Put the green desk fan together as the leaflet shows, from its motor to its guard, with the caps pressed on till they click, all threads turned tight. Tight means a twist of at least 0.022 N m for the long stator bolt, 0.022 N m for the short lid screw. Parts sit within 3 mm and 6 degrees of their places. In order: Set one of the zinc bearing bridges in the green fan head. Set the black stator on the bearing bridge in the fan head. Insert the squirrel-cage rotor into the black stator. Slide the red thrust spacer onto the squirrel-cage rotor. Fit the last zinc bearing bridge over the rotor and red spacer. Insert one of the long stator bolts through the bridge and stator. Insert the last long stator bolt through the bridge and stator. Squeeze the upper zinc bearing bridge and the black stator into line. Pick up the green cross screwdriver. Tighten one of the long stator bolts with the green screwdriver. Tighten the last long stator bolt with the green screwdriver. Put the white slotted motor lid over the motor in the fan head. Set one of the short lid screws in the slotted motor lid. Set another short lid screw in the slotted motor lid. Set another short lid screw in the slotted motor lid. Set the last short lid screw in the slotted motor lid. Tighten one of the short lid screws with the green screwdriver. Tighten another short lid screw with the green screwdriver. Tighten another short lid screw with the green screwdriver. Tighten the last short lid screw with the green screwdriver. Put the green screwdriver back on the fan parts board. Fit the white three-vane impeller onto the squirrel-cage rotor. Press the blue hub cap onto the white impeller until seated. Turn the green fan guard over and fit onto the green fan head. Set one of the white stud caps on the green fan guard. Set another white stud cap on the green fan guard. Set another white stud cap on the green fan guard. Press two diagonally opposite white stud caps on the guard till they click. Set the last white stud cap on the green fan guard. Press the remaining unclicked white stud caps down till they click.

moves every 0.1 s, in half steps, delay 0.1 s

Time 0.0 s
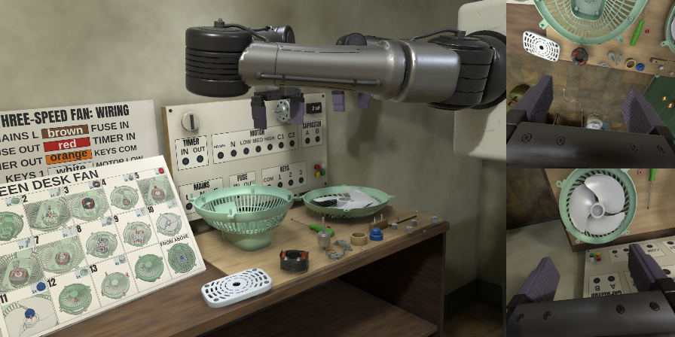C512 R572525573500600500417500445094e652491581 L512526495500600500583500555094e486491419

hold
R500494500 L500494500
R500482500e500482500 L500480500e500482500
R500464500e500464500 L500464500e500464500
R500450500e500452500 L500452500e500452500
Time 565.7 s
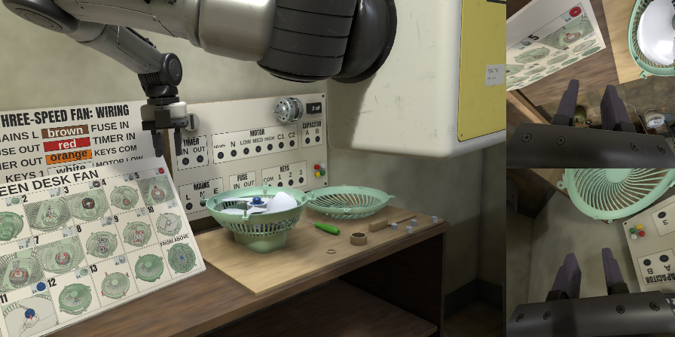C512 R591545557502585553400498506031e669490517 L449537485500600501600500508032e429463410

R527504478488522499500
R517502485493514499500
R508500493496508499500
hold
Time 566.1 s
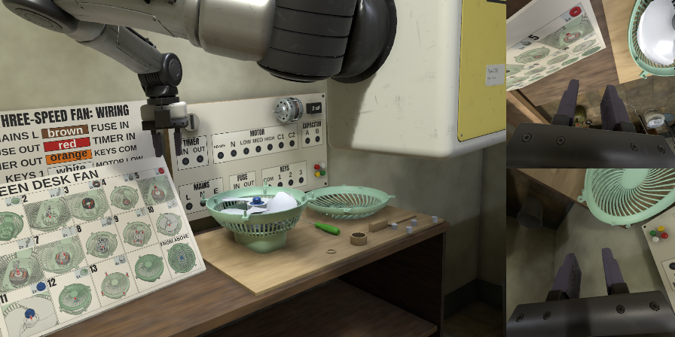C512 R595546554509588547402500518031e670489516 L449537485500600501600500508032e429463410

R500500500
hold
hold
hold
R488516521
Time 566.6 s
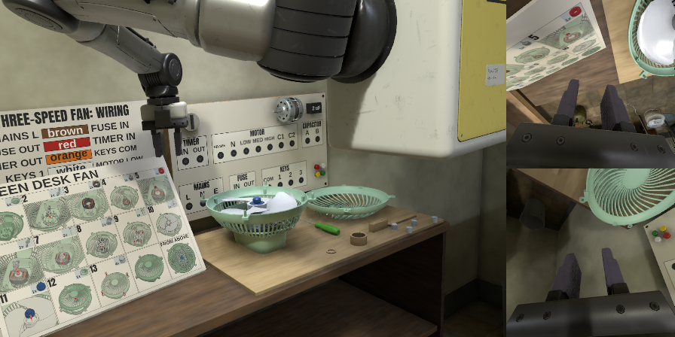C512 R595546554509588547402500518031e670489516 L449537485500600501600500508032e429463410

R477532545
R468544564
R463548573
R463554575
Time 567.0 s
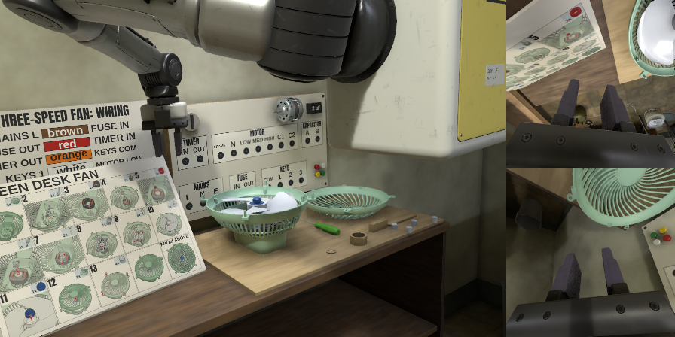C512 R589554566509588547402500519031e662494523 L449537485500600501600500508032e429463411

R460554576
R460552576e440526534
R462552577e440524531
R462552577e432528531
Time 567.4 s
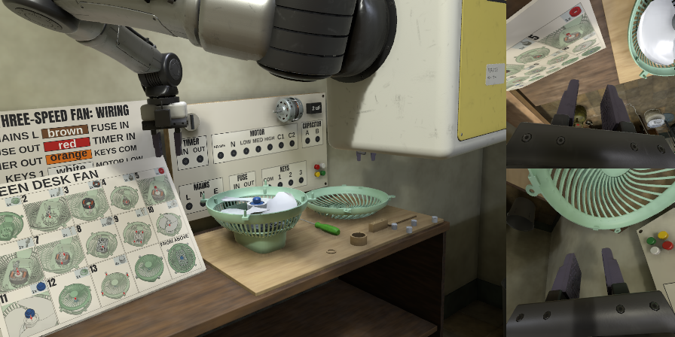C512 R581565582509588547402500519031e649500530 L449537485500600501600500508032e429462411

R462554577
R460552576
R463550573
R471540559
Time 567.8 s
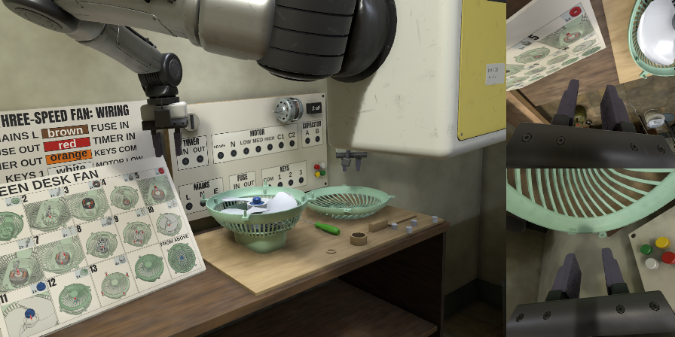C512 R573577597509588546402500519031e634507535 L449537485500600501600500508032e429463411

R479528542
R489516524
R494508511
hold
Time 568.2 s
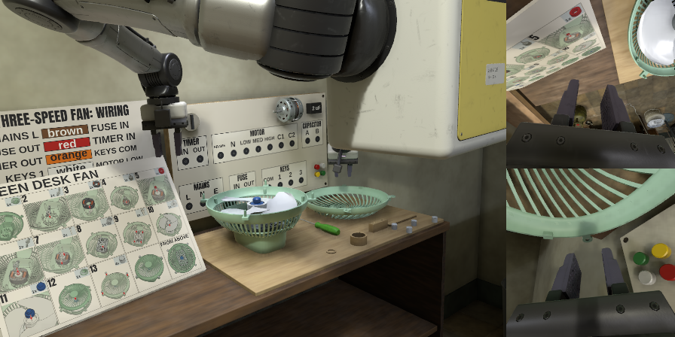C512 R570581604509588547402500518031e627510536 L449537485500600501600500508032e429463411

hold
hold
hold
R506518515497500500500
R512536527494500501500
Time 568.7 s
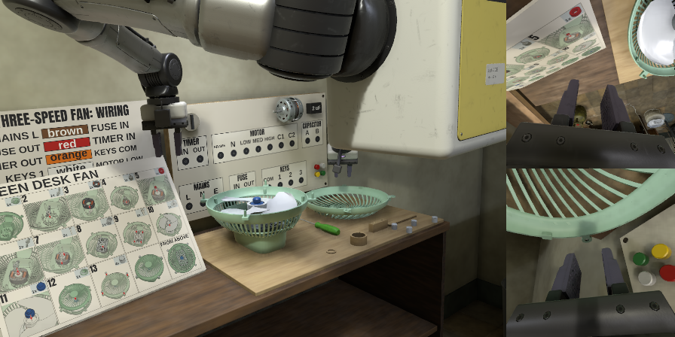C512 R571582605509588546402500518031e626511536 L449537485500600501600500508032e429463411

R512542530494500501500
R509534525496500502500
R505530519
R504524514
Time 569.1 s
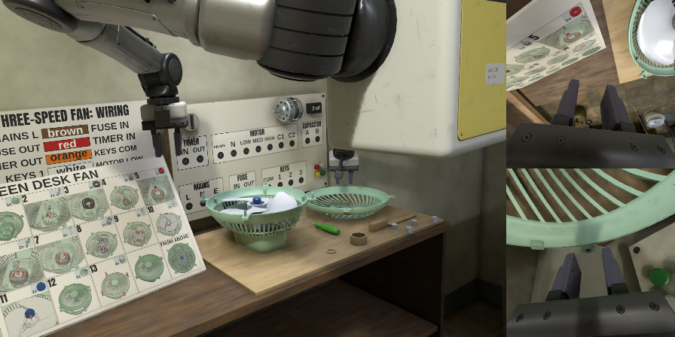C512 R573590610508590543402500519031e621515536 L449537485500600501600500508032e429463411

hold
R500504503
Re498494503
R500500500500500500496
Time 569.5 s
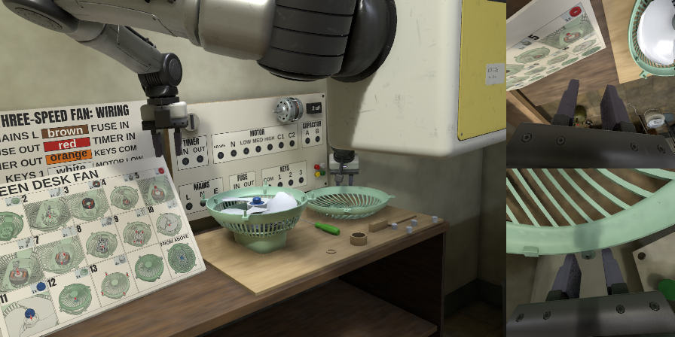C512 R573592611508590543402500519031e619516536 L449537485500600501600500508032e429463411

hold
hold
hold
R500500500500500500496
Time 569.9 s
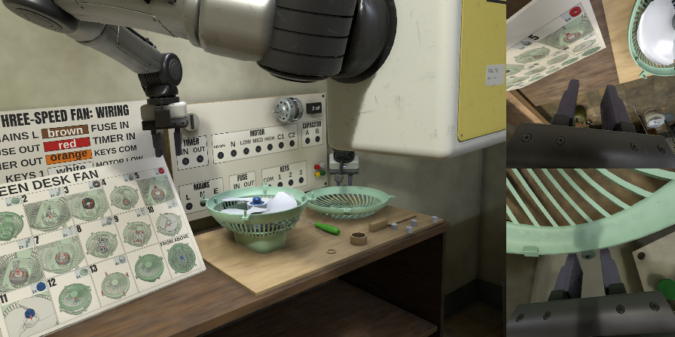C512 R573592611508590543402500518027e619515536 L449537485500600501600500508032e429463410

hold
R500500500500500500496
hold
R500500500500500500496
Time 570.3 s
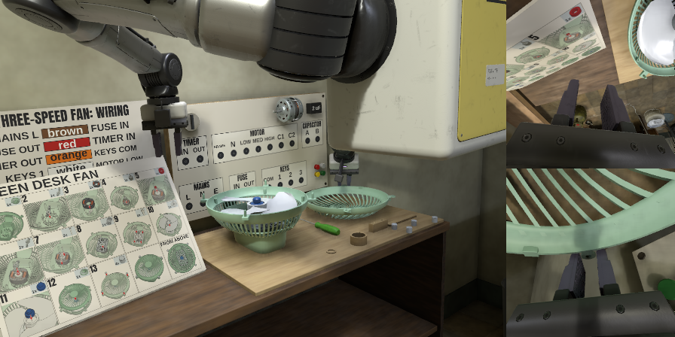C512 R573592611508590543402500518019e619515536 L449537485500600501600500508032e429463410

hold
R500500500500500500496
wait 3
R498482493
R497462485
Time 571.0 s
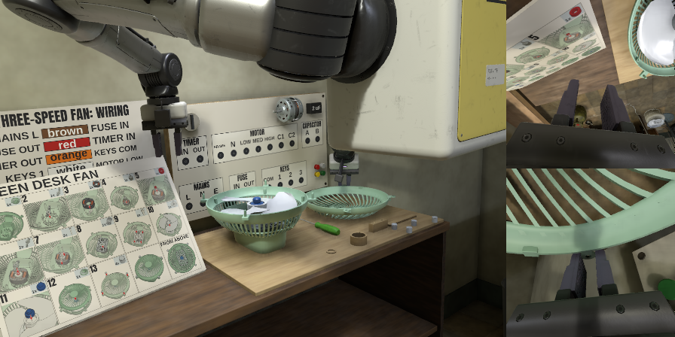C512 R573591610508590543402500518016e620515536 L449537485500600501600500508032e429463410

R498448480
R497446478500500500500
R494438472501500498500
R493434467503500500500
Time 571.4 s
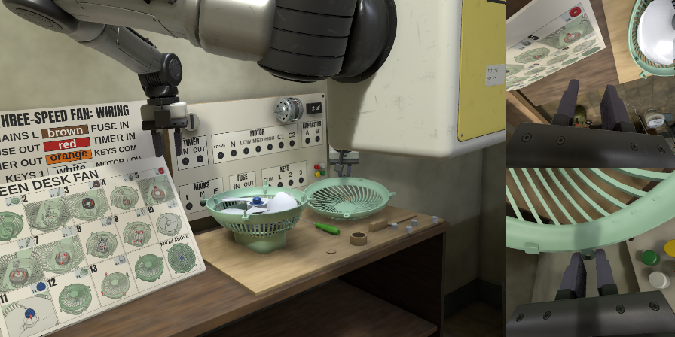C512 R572579605508589544402500518017e627509537 L449537485500600501600500508032e429463410

R491430463503500500500
R492432458503500500500e532464498
R490428451504500498500
R489424443
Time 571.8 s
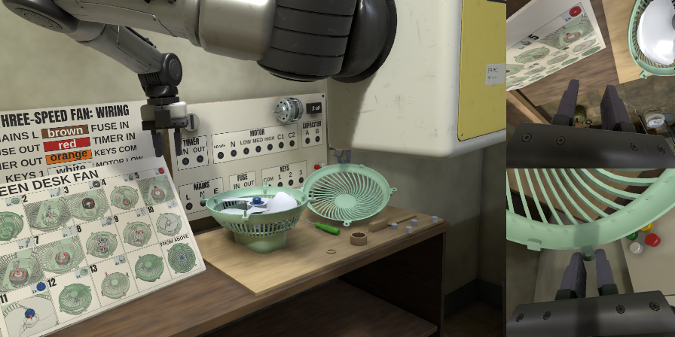C512 R570564597509588547402500518017e635502536 L449537485500600501600500508032e429462411

R488424434503500500500
R486426430503500500500
R486432425503500500500
R482438420503500500500 L503500502500498497500
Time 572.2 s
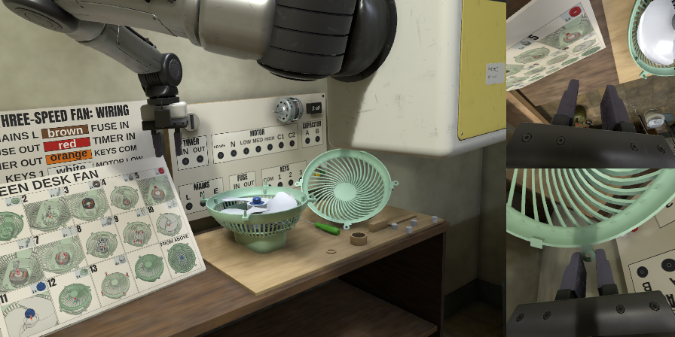C512 R568549582509587549402500518017e641497534 L449537485500600501600500508032e429463411

R481446414503500500500 L523506513498486486500
R481452411503502500500e498482503 L547514524497474472500
R482454410501502498500 L561518533495468465500
R481450411501498498500 L562518534494466462500
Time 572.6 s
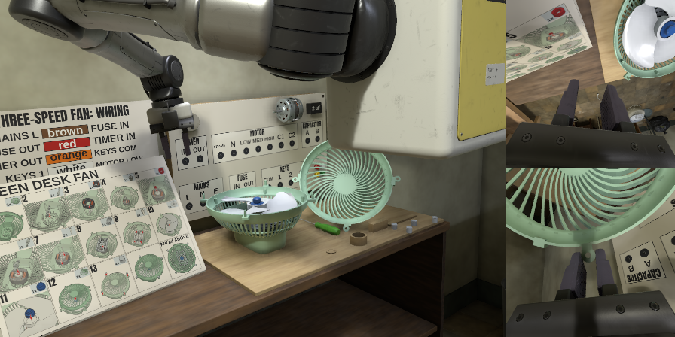C512 R564538564509585551402500519017e641494535 L457539489517599500596484523032e429468415

R476438420501488498500 L562516534491466463500e508536529
R471424434498478499500 L561516533490466461500e509538530
R465410454497464500500 L563514537487468462500e512540533
R461400472497452500500 L561514536484468462500
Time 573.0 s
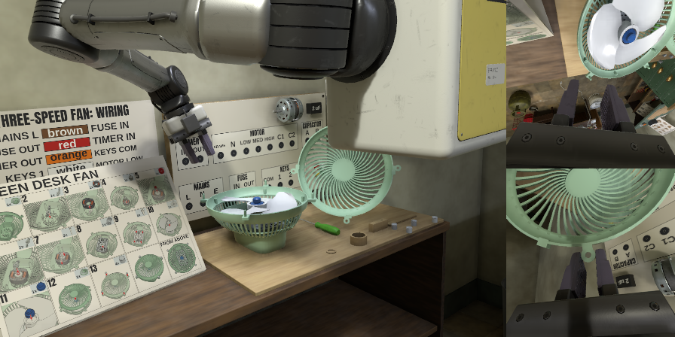C512 R559523550502585552400500504016e639489536 L470543496543590500580462547032e431476421

R459394481497446500500 L562514534483470461500
R458394482500446500500 L561516533480472461500
R456406481500446500500 L560514534479474463500
R455420480500442500500 L561512536477474461500
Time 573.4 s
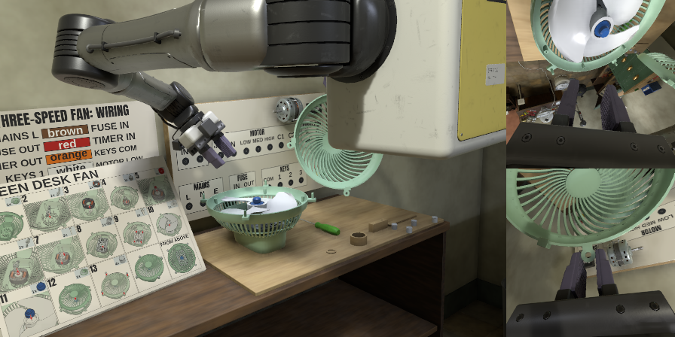C512 R550501545482586548406501465016e636482537 L483546504566575499555452568032e435487428

R455438480497436498500 L561512536474476462500
R457450476494428495500e489480501 L561514533473478463500e532580528
R454456474495422496500e488484503 L560512534471480462500e537592521
R453460473497422500500e483490505 L558514533470480461500e542592521
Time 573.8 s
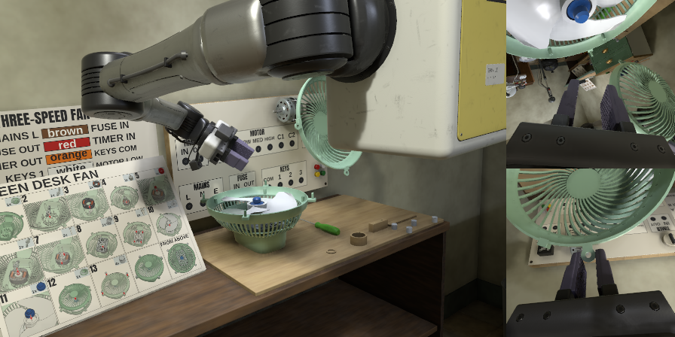C512 R541490540464588532435501424016e633477538 L496548511585553499530455584032e442503434

R451464472499422504500 L558512533469484462500e553588524
R451464472502426507500 L558512533469486462500e560586524
R448468472504438508500 L560512534469488462500e569580526
R445472469502454507500 L557512535466490463500e579572529
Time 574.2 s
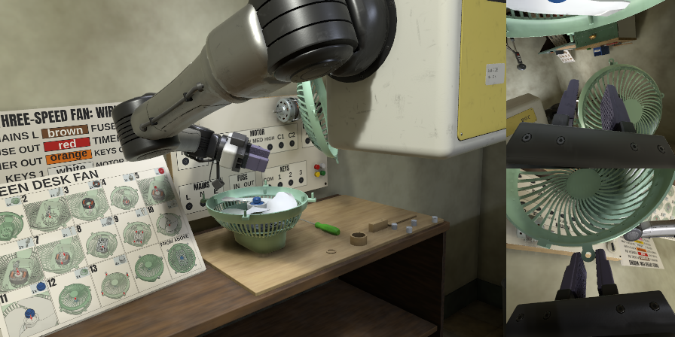C512 R530482534449586509482500402016e627477539 L508551518596528499509471595032e454521439

R441478468502472504500 L557510535466494463500e588564531
R440482470502484501500 L555510533466496463500e594552533
R449488475500490500500 L546510529471496469500e585536531
R462490480500494500500 L535506523477498477500e571520526
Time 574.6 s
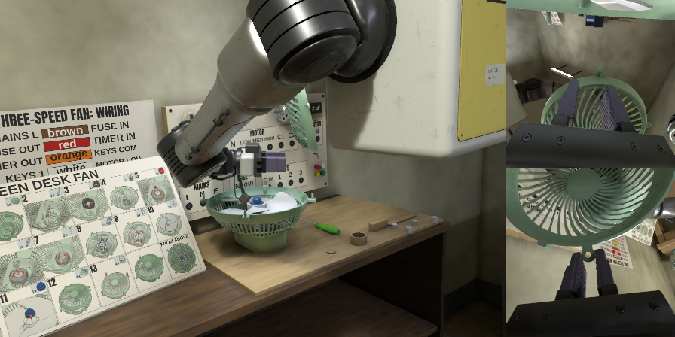C512 R518479528447585501498500400016e615475541 L519553525600502499501494600032e473532446

R477494490 L520504513486500486500e546510516
R491496495500498500500 L511502506493500492500e524506509
Le509502502
R498500499 L502500501
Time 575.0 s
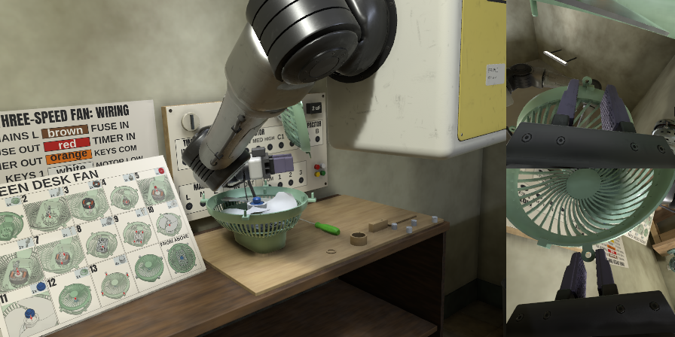C512 R515478527447585500499500400016e612474542 L522553527600494499501500600032e479533449

hold
R500500500
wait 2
L528500494499502502500
L557498489498502503500
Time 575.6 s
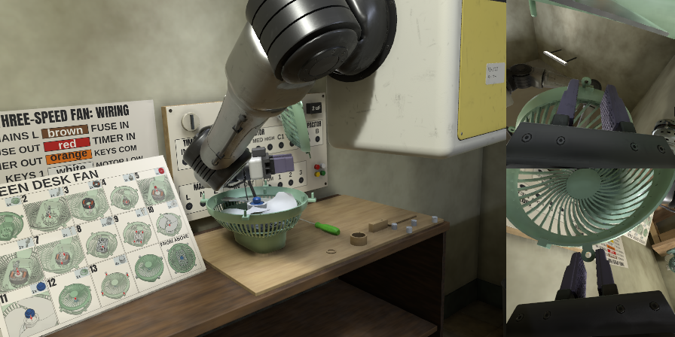C512 R515478527447585500499500400016e612474542 L522553527600495499501500600032e480534448

L567498489
L554498497
L530498501
hold
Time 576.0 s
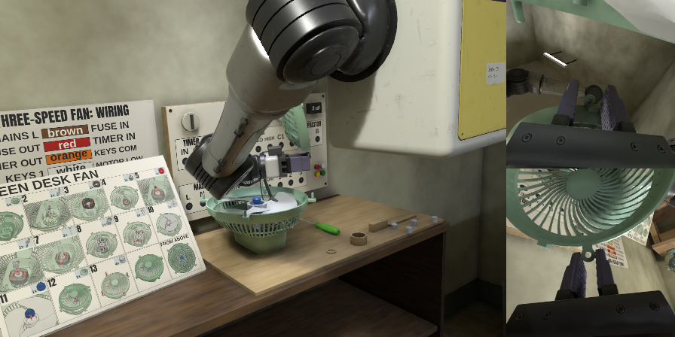C512 R515478527447585500499500400016e612474542 L534553525600496498502501600032e481537447

hold
L498500499500500500468
hold
hold
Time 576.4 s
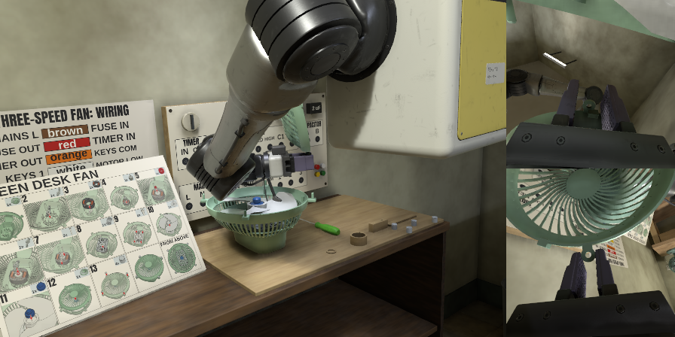C512 R515478527447585500499500400016e612474542 L535553525600496498502501600032e481538446

hold
hold
hold
hold
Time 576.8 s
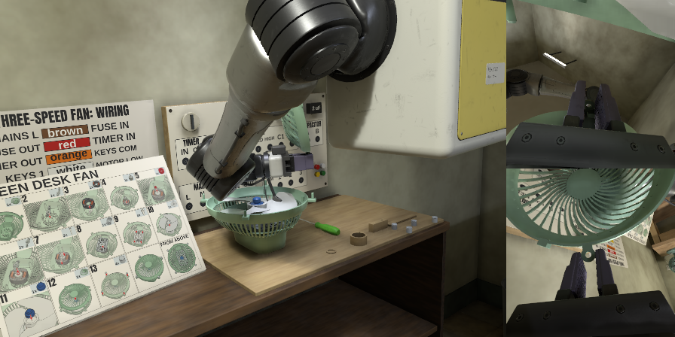C512 R515478527447585500499500400016e612474542 L535553525600496498502501600016e481538446

hold
R504498498500498503490 L487502500499496507500
R509496495499494507500 L472504500500492516500
R516494492500490510500 L451506497501490524500
R519496492500486513500 L441506494500488528500
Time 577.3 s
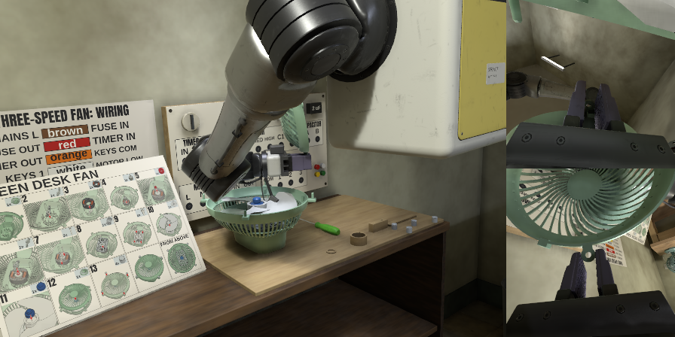C512 R517477526444583499502500400016e615475541 L531553525600503502498501600016e475537444

R523498493500486513500 L435504492498486532500e424478468
R525502494500488513500 L435502489498488532500e425470469
R522508497497490513500 L433502488497490533500
R521512499497490513500 L434502486497490533500
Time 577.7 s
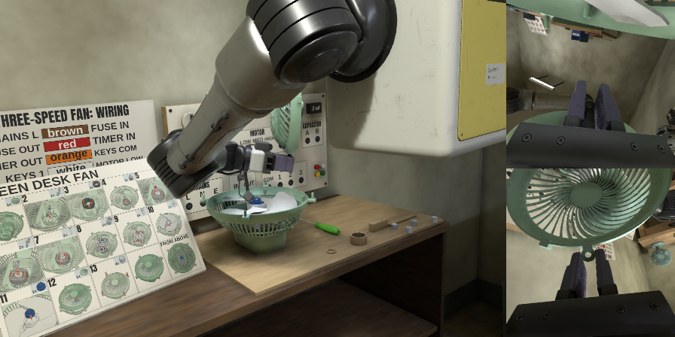C512 R521477524437577493511501401016e623480540 L518554523596527510489501599016e460531438

R521520499497492513500 L437504486497492533500
R521526499497494513500 L438504484498494532500
R520532501497496513500 L438504484496496530500
R519538502497496513500 L438504484495496532500
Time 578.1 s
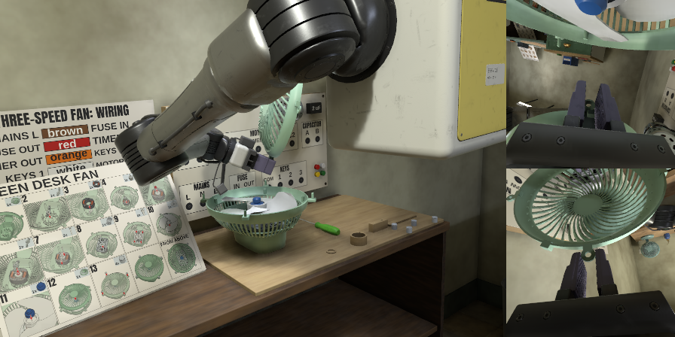C512 R526482524430570488517500401016e632486538 L505555520586549514483501599016e449524433

R518544499497498513500 L440506486495498532500
R517550498499500512500 L441506484495500532500
R516556500499500512500 L444508487495502532500e477456494
R514560498497502513500 L445508489495502532500
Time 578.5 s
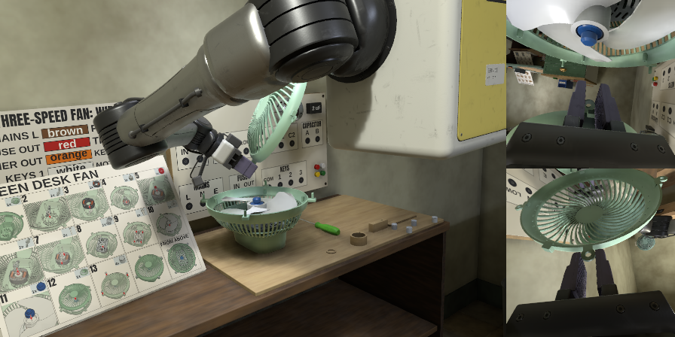C512 R529491524424563486518501402016e642491534 L492557517572569513482500598016e443515431

R514564496497504513500 L445508492495504532500
R511570493497506513500 L448510492495506532500
R509574492497506513500 L448510495495506532500
R507578491497508513500 L451510497496508530500
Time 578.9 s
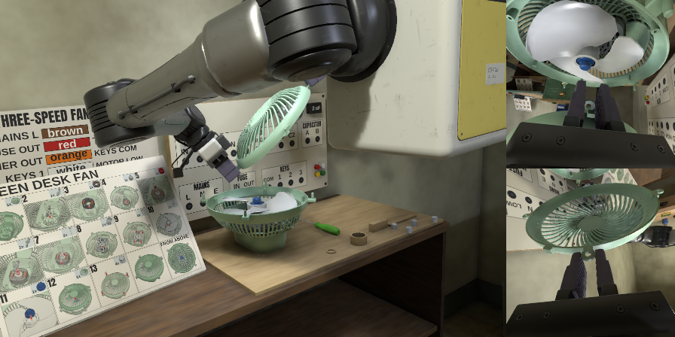C512 R532505523417555488515501401016e652496529 L480559515553584508485500599016e441508432

R507582488497508513500 L453510501496510530500
R504584485497510513500 L456512504498510532500
R501588483497512513500 L459512506498512532500
R499590479499514514500 L463514509498514532500
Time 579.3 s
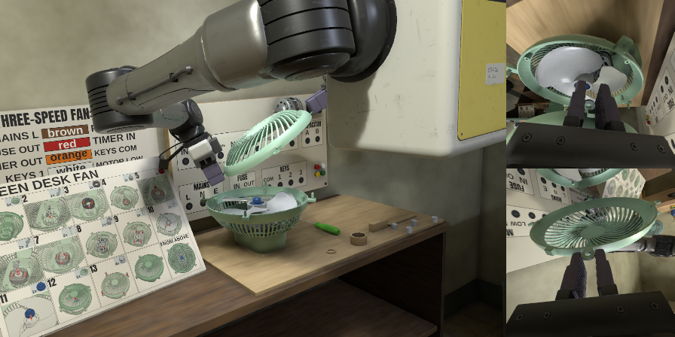C512 R534522521412546493508501400016e656502525 L470561515533594503492500600016e442503435

R499590476500514513500 L467512512500514533500
R494588475500514513500 L470512515501514531500e517482526
R490588474500516513500e495594468 L472514516502516530500e519482525
R487590474500516513500 L475514519502516530500
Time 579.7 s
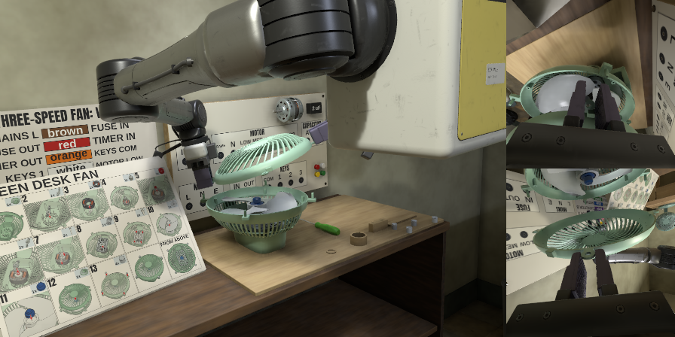C512 R533541516407537503497501400016e657517520 L463564517510599500503500600016e446499439

R487584474500518513500 L481512518502516527500
R487578477500518510500 L488510518504516524500
R488562480501514508500 L490510515504514518500
R490544487501510506500 L496508512503510512500
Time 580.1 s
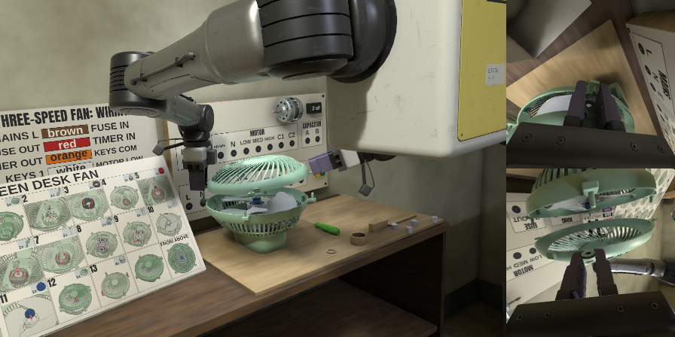C512 R531558510406530514485500401016e656539506 L458567521491600501515500599016e449498443

R492526494502506504500 L498504509501506508500
R496514499502504501500 L501502506502502504500
L503500502502502501500
L503500500
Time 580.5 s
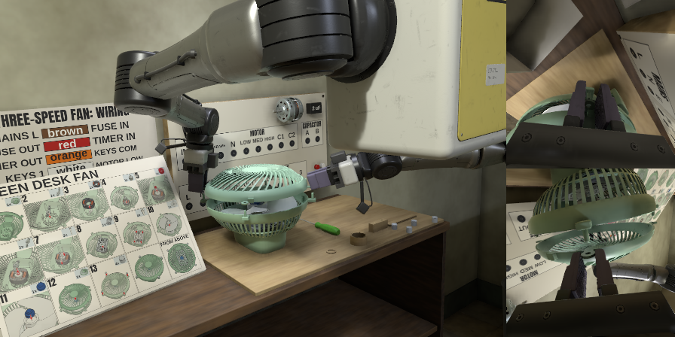C512 R530563509406527518481500402016e655545501 L457568522485599503519500598016e450498444

hold
hold
R498506499 L502508501
R498510499 L502514501
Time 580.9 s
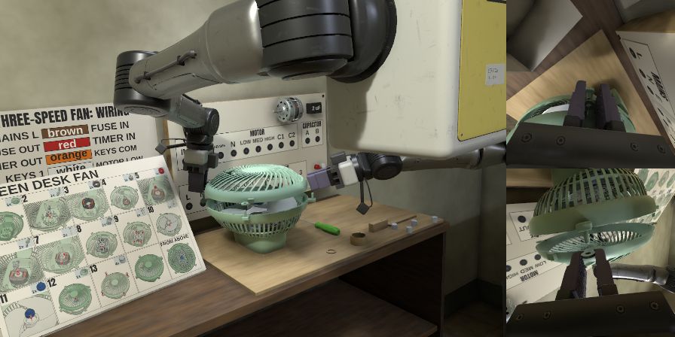C512 R530563509406528518481500402016e655545501 L457568522485599503519500598016e450498444

R498510499 L502514501
R497508500 L502508501
L502504501
L500502500
